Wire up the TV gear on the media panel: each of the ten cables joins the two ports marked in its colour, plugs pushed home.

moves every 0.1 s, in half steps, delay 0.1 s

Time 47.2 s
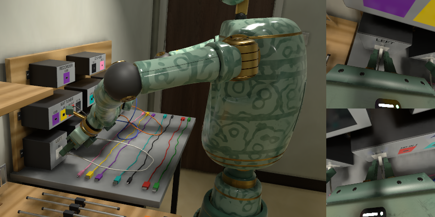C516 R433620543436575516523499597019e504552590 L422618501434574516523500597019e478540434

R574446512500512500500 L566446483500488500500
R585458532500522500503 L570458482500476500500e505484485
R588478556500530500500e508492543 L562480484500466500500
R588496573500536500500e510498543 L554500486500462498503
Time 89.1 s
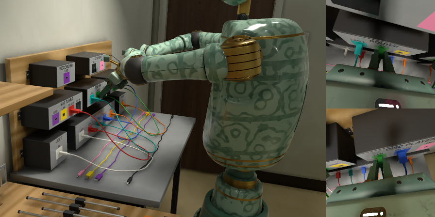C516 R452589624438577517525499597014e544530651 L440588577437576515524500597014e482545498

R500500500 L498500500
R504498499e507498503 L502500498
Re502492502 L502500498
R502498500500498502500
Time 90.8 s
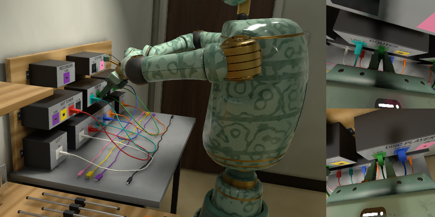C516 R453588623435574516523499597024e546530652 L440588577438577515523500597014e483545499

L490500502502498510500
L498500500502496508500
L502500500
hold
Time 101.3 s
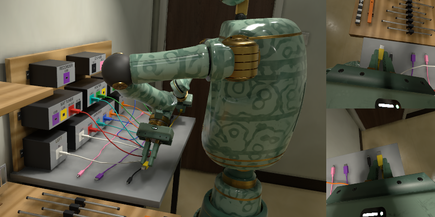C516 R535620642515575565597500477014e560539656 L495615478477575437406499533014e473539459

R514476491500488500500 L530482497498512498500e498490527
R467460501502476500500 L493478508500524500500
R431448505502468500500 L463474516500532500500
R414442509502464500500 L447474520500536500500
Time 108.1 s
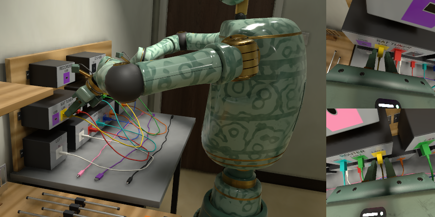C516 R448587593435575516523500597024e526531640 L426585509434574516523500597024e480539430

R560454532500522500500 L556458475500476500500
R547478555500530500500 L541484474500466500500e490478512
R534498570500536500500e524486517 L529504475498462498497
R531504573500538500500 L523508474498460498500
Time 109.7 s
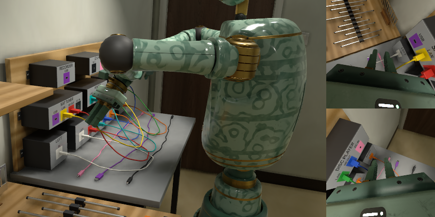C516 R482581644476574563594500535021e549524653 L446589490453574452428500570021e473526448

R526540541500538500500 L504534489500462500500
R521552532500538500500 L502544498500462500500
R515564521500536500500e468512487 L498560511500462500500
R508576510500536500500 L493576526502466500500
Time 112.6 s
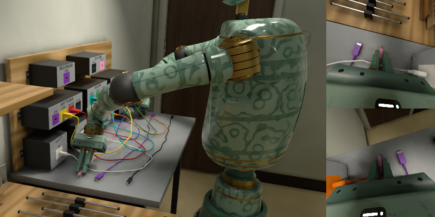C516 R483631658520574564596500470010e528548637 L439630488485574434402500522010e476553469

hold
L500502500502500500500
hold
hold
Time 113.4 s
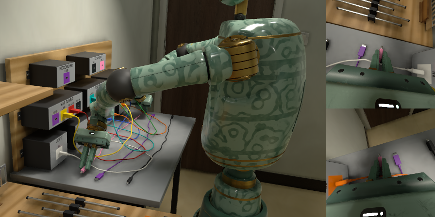C516 R487626657519575564596500471010e531545641 L443625488485575435403500523010e475550466

R605482473500496500500e559472542 L606472481498504498500
R608486472 L608476480498504498500e496472474
R608488472500498498500 L608478478498504498500
R610488470502498498500 L610480478500504498500
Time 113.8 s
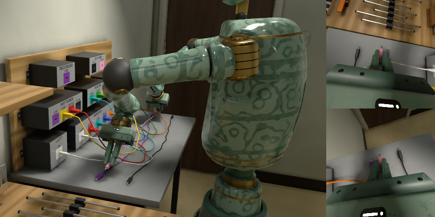C516 R508623650517575564596501473010e543540650 L465620484481574436404499527010e473542458

R610488469502498498500 L610478478500504498500
R608490472500498498500 L608478480498506498500
R599490474500498498500e559506518 L604478481e496488528
R583492478500496500500e554510513 L597480483498504498500
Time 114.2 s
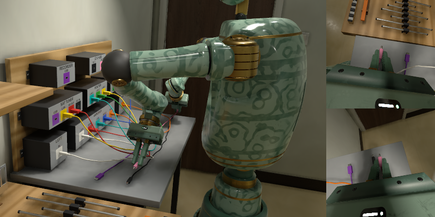C516 R531620643516575565597500476010e556538655 L488616480478574437405499532010e472537459

R556490484500492500500 L579482487500506498500
R525488490500486500500 L557478500500508500500
R486486501502476498500 L519468533498518500500
R453484508502466498500 L480456568498528498500
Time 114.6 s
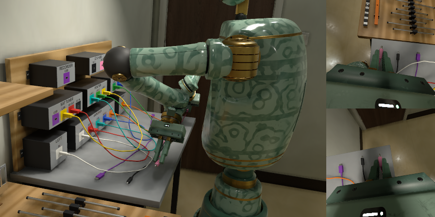C516 R540618640511575566599500484010e565539657 L502612479475574438407500537010e472535467

R438482514500464500500 L460450587500534498500e505456552
R435480512500462502500 L457448592502538500500e508460545
R435478510500460502500 L457446592500538502500e507462539
R437478510500462500500 L457446592500538502500
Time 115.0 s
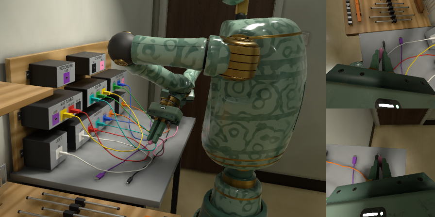C516 R527614643492574567599500511010e566537657 L494601498460574446420501560010e473526479

R439476509500462500500 L455448592500538500500
R441474509500462500500 L457448592500538500500
R441472509500460500500 L457448593502538502500
R443470509500460500500 L457448593502538502500e509484521
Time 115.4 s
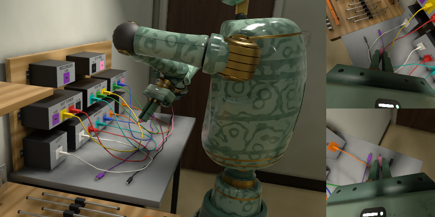C516 R514609646474574562592500539010e570535658 L485589518447574459439501579010e476520486

R444468508500462502500 L457448593502538502500e508488519
R446466506500462502500 L457448593502538502500e508492519
R448464505500462500500 L459448593502538500500e505504515
R446464506500460500500 L460446595502538500500e506508517
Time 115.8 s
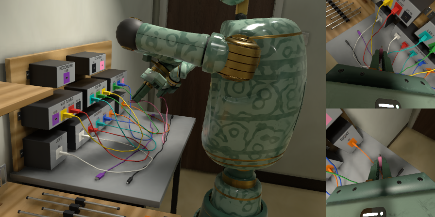C516 R501602647458574552577500563010e576532659 L476578538438574475463501593010e477517490

R446464506500460500500 L460448597502538502500e503522516
R448464505500462500500 L460448597502540502500
R448464505500462500500 L460448595502540502500
R448464505500462500500 L460448595502538502500
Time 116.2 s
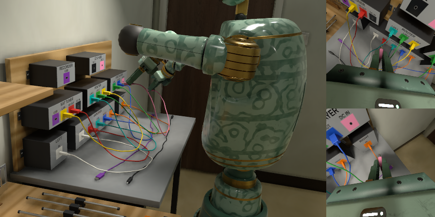C516 R490595649445574538556500583010e580530659 L468566559434575493491501600010e479521494

R448466503500462500500 L459450593502538502500
R446468504500462500500 L457454592502536502500
R438476508500468500500 L449468575503528503500
R435490510500476500500 L445486555503520503500
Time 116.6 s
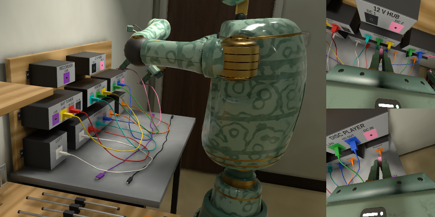C516 R478588651436574521532501595010e579528659 L459556578435575510516501599010e482530502

R444500508502486500500 L451498536502512502500
R461506507 L461504519502506502500
R477506505 L475506508
R486504501e481494498 L484506503
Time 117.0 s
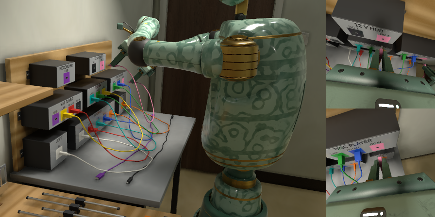C516 R467588653435574516524500597010e570527658 L450556585435575516524500597010e485531506

R494502501
L498500498
hold
hold
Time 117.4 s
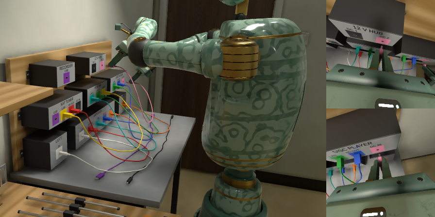C516 R465589653435574516524500597010e568527658 L448556586435574516524500597010e485532506

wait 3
R491498498500498500500 L492500502500498498500
R481496498 L485500505
R478498501 L481500506500498498500
R480498502 L480498504
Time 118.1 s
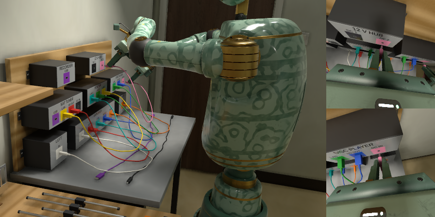C516 R464589653435574515523500597010e566526658 L446557586436575515523500597010e486531507

R484498503 L482498502
R482498502 L482500504
L484500503
hold
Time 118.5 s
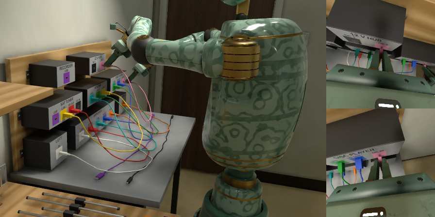C516 R461588654436575515523500597010e563526657 L443557587437576514522500598010e487530509

hold
R482498504 L482500504
R477498505 L477500505
R472498504502500508500 L473500506504500507500
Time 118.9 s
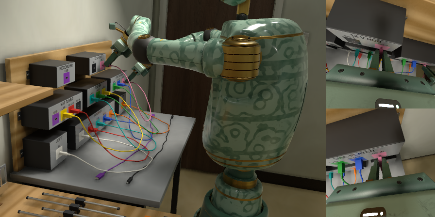C516 R461588654436576515523500597010e562526657 L443556587437577514522500598010e487530509

R470500505502498510500 L471500506505500511500
R477498505501496504500 L471500506501498506500
R477498505499494496500 L475498508500496498500
R474498504500500498500 L477498505502502498500
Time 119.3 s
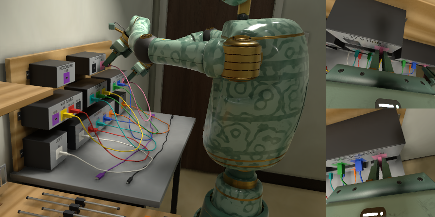C516 R460588654436575515522500597010e561526657 L442556587437577513521501598010e488530510

R476498503500508502500 L477500505503510503500
R484498502501504506500 L484500503504506507500
R492498500500498508500 L492500502504500509500
R498498498500496508500 L498500500504498507500
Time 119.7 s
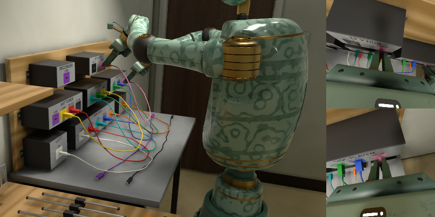C516 R460588654437576516524500597010e560526657 L442556587438577514523500597010e487529510

R502498498 L502500500
L502498500500500502500
hold
hold
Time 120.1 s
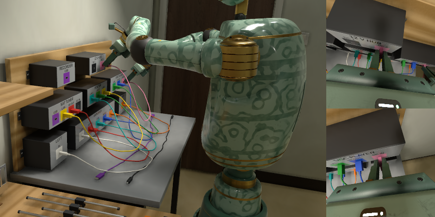C516 R460589654435575515523500597010e562526657 L442557587436576514522500598010e486530509

R500498498500498500510 L502498500500500500510
hold
R502498500
hold
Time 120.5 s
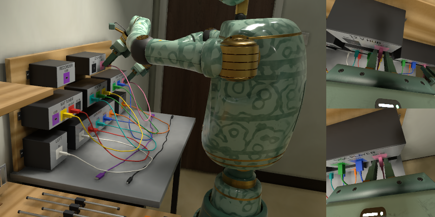C516 R459588654435575515522500597020e562526657 L442556587436576514522500598020e487530509

R512488497 L509490496
R527470494 L527470492
R547454490500506502500 L545458480500496500500
R567450487500514500500 L558462458500486500500
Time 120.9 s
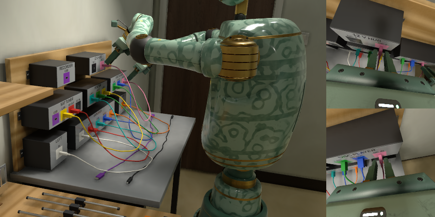C516 R463584653435575515523500597020e566526658 L446553586436575514522500598020e486529508

R571466488500522500500 L555488435500474500500e481492471
R562494492500532500500 L540524421500466500500e477490462
R552514495500538500500 L528548414498462500500e476472456
R550520495500538500500 L525556410498460498500e478460458
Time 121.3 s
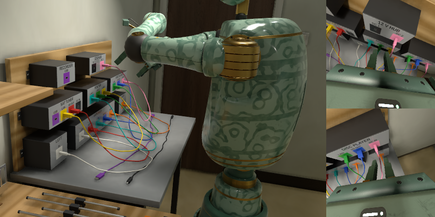C516 R477580651439574527541500591020e577526659 L456553572434575503503499600020e482528502

R552520495500538500500 L527554408498460498500
R554520494500538500500 L527554410498460498500
R554520492500538500500 L527554410498458498500
R552520493502538500500 L529556410498458498500
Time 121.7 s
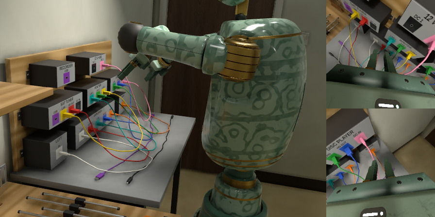C516 R488584649449574543564501576020e578527659 L462565554435575484475499597020e478520494

R552522493502538500500e480496500 L529556410498458498500
R550526493500538500500 L530554412500460498500
R548528494500538500500 L530552412500460498500
R546532494500538498500 L532556411498458498500e494498481
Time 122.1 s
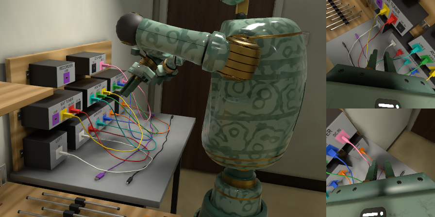C516 R499589648462574556583501555020e575527659 L468576535443575466449499586020e477513489

R542534495500538498500 L532556411498458500500e491508477
R538538494500538500500 L532554413500460500500e490510475
R536542494500538500500 L532554413500460498500
R534544495500538500500 L532554415498460498500e489524470
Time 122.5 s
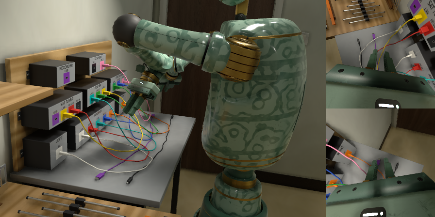C516 R508597646479574564595500530020e568529658 L474588517455575451426499568020e476514484

R534546495500538500500 L531558419498460500500e488536466
R531546493500538500500 L528562422500460500500e487542460
R531546493498538500500e459510489 L521566430500462500500
R531544493498536500500 L517568437500462500500
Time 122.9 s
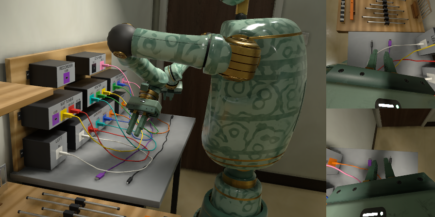C516 R515607645498574567600500502020e558532656 L480601499471575440410500543020e473521477

R525536494500532500500 L513560450500468500500
R521528495500524500500 L508548463500476500500
R512516497500514500500 L503530479500486500500
R506508499 L502512491500494500500
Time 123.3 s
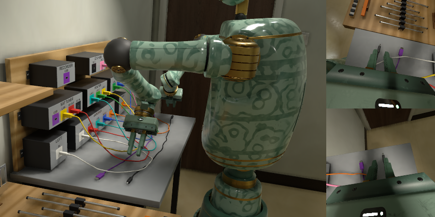C516 R520614644512574566598500482020e552534654 L481613490484574435403500523020e472530470

hold
hold
L500500500
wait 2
R505522513 L499522486500504500500
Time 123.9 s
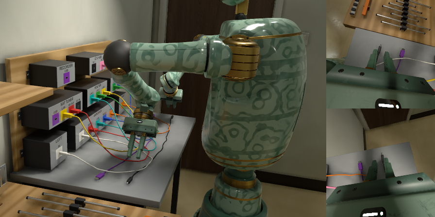C516 R520615644513574566598500480020e551535654 L482614489485574435402500522020e472531469

R510546525500502500500 L496546474500508500500
R512560528 L493560469500510500500e506554470
R510560526 L494560471500510500500e508556470
R506550519498500500500 L497550478
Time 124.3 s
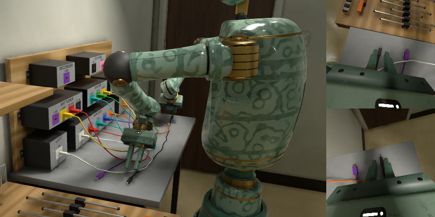C516 R522625649514574566598500479020e552538654 L480624484482574435404500527020e473539466

R504536509e510526498 L499536488
R501518504e512520499 L499518496
R502506502e506508501 L500506498500502500500
hold
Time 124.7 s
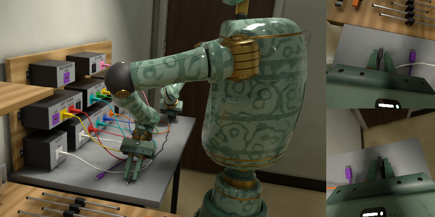C516 R523631651514574565598500479020e553543653 L480630482481574436404500529020e474545463

R500502502500500500480 L500502500500500500480
hold
hold
hold
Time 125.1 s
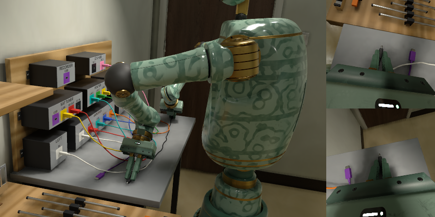C516 R523631651514574565598499479010e553543653 L480630482480574436404500529010e474545463

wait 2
R511480495 L514478499
R526458488 L531456499502502498500
R558450475500502502500 L555442498500506500500
R581458468 L579444495498508500500
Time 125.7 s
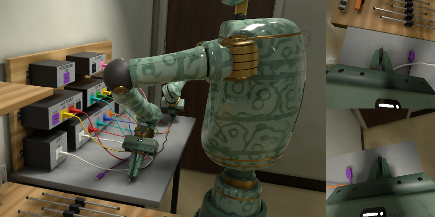C516 R525627650514575565598500479010e556541655 L482626482480575437405500530010e473542463

R581468470500504500500 L583450494498510500500
R564474474500502498500 L574458494500510498500e501476541
R516464480502492498500e521496503 L551464501500512498500e502482536
R469448488502480498500 L525466511498516500500e501478534
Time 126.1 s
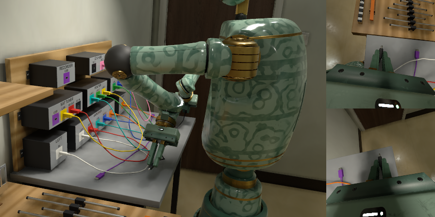C516 R540620643514575565598501478010e566539657 L499616481475575438407500538010e472534471

R433438494500470500500 L487466525500526500500
R411434497500466500500 L457466538500534500500
R403432495502464500500 L442466545500538500500
R404432493502462500500 L441466548500538500500
